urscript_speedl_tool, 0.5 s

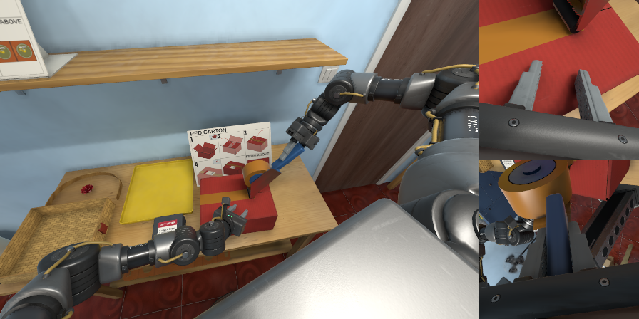R 163 472 433, -55 72 -42, 76 64 10, 22. L 0 663 330, 38 60 71, 88 0 -47, 40. Base. Head -28 48. Camera 822, 0 74 67, 100 0 0

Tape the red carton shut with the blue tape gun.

speedl(in_tool([-0.025, 0.197, -0.070, 0.46, 0.00, -0.17]), a=5) # right
rq_move(254) # right
speedl(in_tool([0.000, 0.000, 0.000, 0.00, 0.00, 0.00]), a=5) # left
rq_move(162) # left
set_base([0.000, 0.000, 0.000])
set_head([0.00, 0.00])
